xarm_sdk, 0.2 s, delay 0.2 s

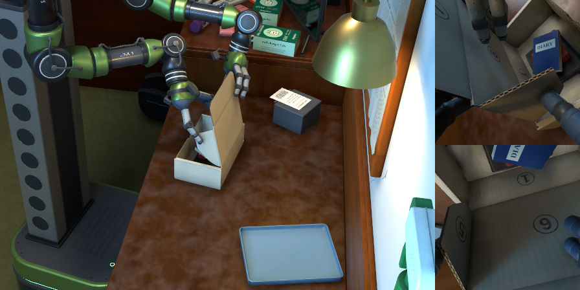R 446 -48 869, 66 4 -75, 10 99 13, 110, tips 0 -64 146, 12 62 147, -12 64 146. L 468 104 873, 22 -80 -55, -59 34 -73, 65, tips 0 41 146, 12 -42 147, -12 -41 147. Base. Camera 916 -1475 1955, -23 76 -61, 94 33 4
right.set_servo_cartesian([446.3, -47.7, 868.9, 169.9, 40.1, 167.6])
right.set_gripper_position(740)
right.move_thumb(0.0, -63.9, 145.7)
right.move_index(11.5, 62.4, 146.8)
right.move_middle(-11.5, 63.5, 146.4)
left.set_servo_cartesian([467.6, 104.4, 873.5, -127.1, -23.7, -148.0])
left.set_gripper_position(441)
left.move_thumb(0.0, 41.4, 145.6)
left.move_index(11.5, -41.8, 146.9)
left.move_middle(-11.5, -40.5, 146.6)
base.move(0.0, 0.0, 0.0)

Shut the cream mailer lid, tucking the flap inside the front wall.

right.set_servo_cartesian([417.4, -47.8, 845.6, 163.4, 49.0, 167.8])
right.set_gripper_position(728)
right.move_thumb(0.0, -62.6, 145.5)
right.move_index(11.5, 62.8, 146.7)
right.move_middle(-11.5, 62.7, 146.4)
left.set_servo_cartesian([441.9, 99.2, 854.1, -123.5, -9.3, -153.4])
left.set_gripper_position(437)
left.move_thumb(0.0, 41.5, 145.6)
left.move_index(11.5, -41.1, 146.9)
left.move_middle(-11.5, -40.6, 146.5)
base.move(0.0, -0.1, 0.0)
